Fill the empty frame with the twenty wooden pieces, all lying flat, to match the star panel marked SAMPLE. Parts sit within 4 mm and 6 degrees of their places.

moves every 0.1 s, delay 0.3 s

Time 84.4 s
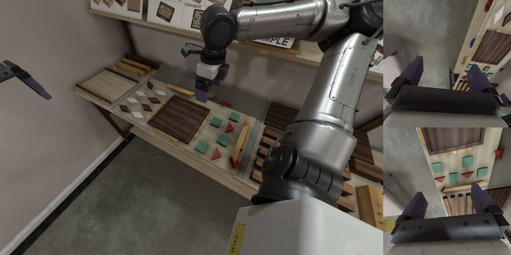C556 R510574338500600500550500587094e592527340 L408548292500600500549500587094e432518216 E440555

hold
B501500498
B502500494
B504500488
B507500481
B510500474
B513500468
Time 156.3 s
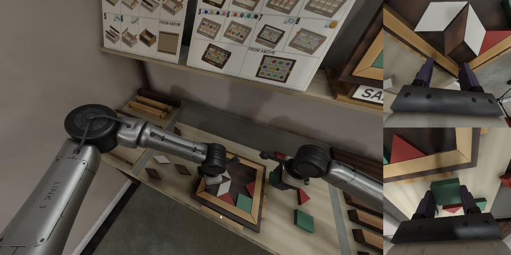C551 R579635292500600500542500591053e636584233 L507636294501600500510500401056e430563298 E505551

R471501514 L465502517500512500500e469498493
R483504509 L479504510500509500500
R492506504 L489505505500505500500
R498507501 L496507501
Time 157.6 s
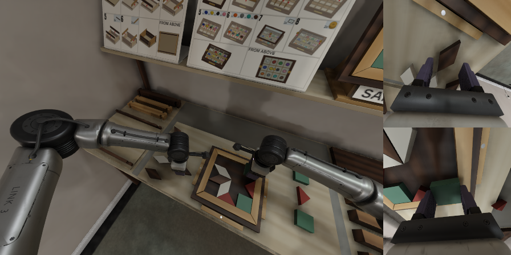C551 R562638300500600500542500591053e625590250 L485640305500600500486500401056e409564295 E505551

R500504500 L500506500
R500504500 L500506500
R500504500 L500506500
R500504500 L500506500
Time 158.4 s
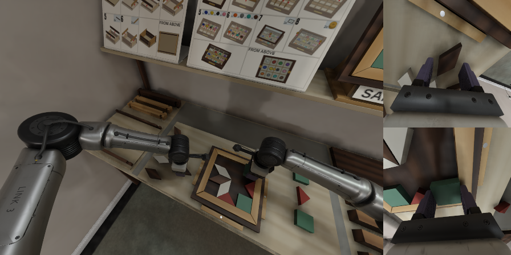C551 R562641301499600500543500590053e626591249 L485644305500600500485500401056e410567295 E505551

R500504500 L500506500
R500503500 L500505500
R500502500
hold
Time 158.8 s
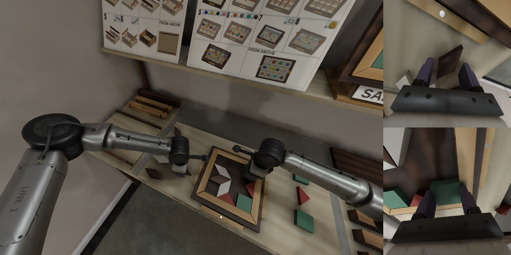C551 R562643301499600500543500590053e625592249 L485646305500600500485500401056e410569295 E505551

R500500500500500499510 L500499500500500500472
R500500500500500500509
hold
R500500500500500500500
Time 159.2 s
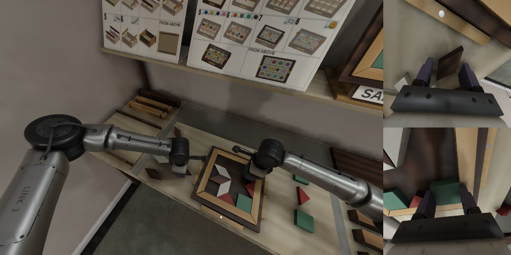C551 R562644301499600500543500590053e625592249 L485647305500600500485500401056e410569295 E505551

hold
hold
hold
hold
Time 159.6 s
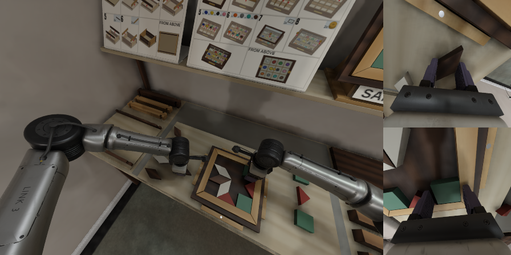C551 R562644301500600500543500590062e625592249 L485647305500600500485500401038e410569295 E505551

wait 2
R501497499 L500496500
R502493499500500500510 L500490500
R508487500 L502480499501503500500
R516483500 L507473497500507500500e505481500
R530485499e516485482 L518475492500514500500
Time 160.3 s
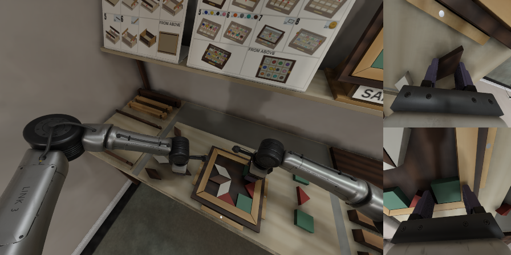C551 R562642300500600500543500590062e626592249 L485645305500600500485500401037e410568295 E505551

R543491497 L531482486500521500500
R554496496 L545492478500526500500
R558499495 L555498473500527500500
R559500496 L560500471500528500500
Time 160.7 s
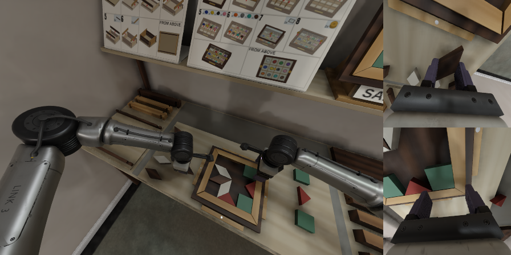C551 R573636300500600500543500590072e631586242 L491635302500600500467501406037e415562296 E505551

R560500497 L561500471500528500500e564502501
R558500497 L560500472500528500500
R556500496 L558500473500528500500
R547500497 L549500476500527499500
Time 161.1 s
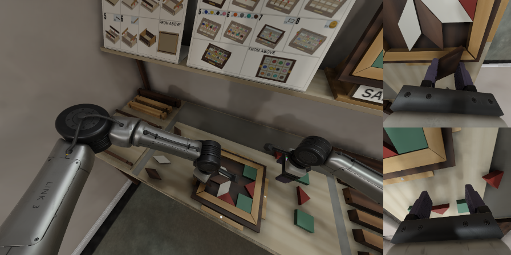C551 R597636298499600500543500590072e639583228 L515635291500600500432500426037e438563298 E505551

R537501497e504493488 L538501481500524499500
R522504499 L522503489500517500500
R511506500 L511505495500510500500
R503507500 L504507499
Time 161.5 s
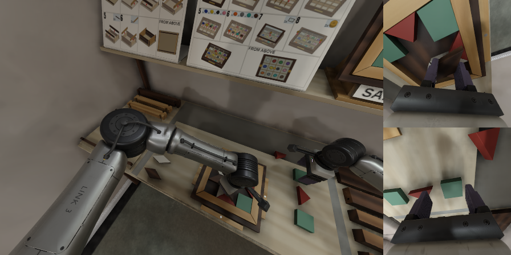C551 R617636297499600500543501590072e642580220 L536635281500600500410500457037e459565296 E505551

R500506500 L500506500
R500505500 L500504500500500500500
L500503500
hold
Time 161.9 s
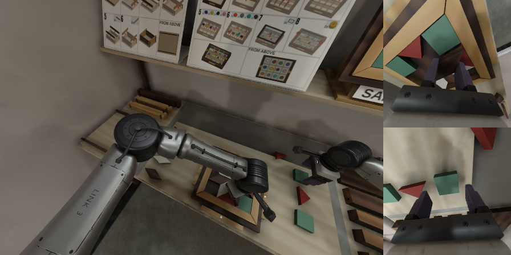C551 R621639297500600500543500590072e642581219 L539637279500600500406500466037e462568295 E505551

hold
hold
R499501500 L499500501
R500504500 L499502501
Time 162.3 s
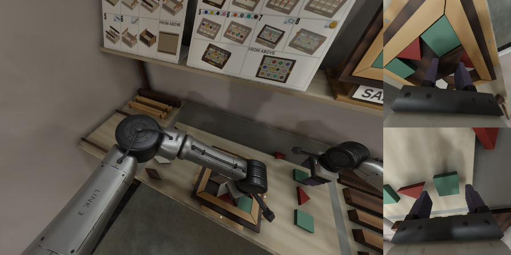C551 R621640297500600500543500590072e642581219 L539638279500600500406500466037e462568295 E505551

R500506500 L499504501
R500506500 L500504500
R500505501 L501504500
R500506501 L501504500
R500506500 L500504500
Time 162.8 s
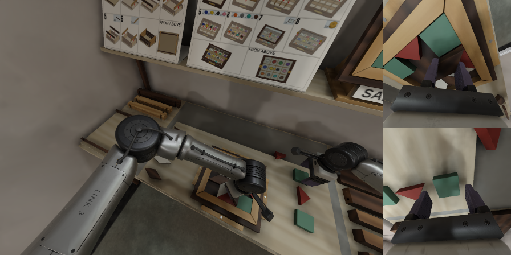C551 R620641297500600500543500590072e642581219 L539639280500600500406500466037e462569295 E505551

R500506499 L500504500
R500506500 L500504499
R500506500 L500504500
R500505500 L500504500
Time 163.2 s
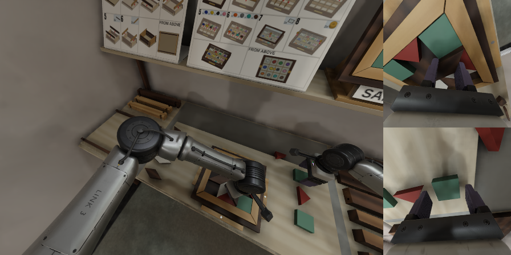C551 R620644297500600500543500590072e642582220 L539641280500600500406500466037e463570295 E505551

R500505500 L500504500
R500505500 L500503500
hold
hold
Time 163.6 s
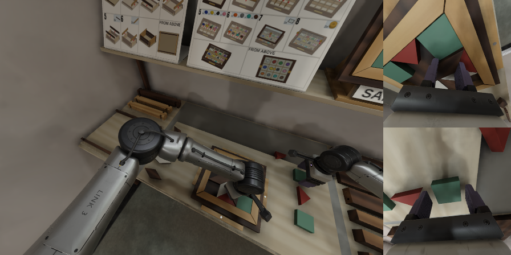C551 R620646297500600500543500590072e641583220 L539643279500600500406500466037e463571294 E505551

R500499500500500500472 L500500500500500500510
L500500500500500500509
hold
hold
hold
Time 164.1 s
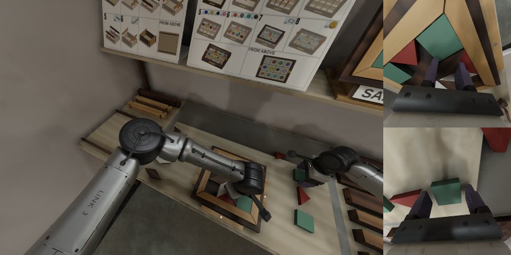C551 R620647297500600500543500590072e641583220 L539643279500600500406500466037e463572294 E505551

hold
hold
hold
hold
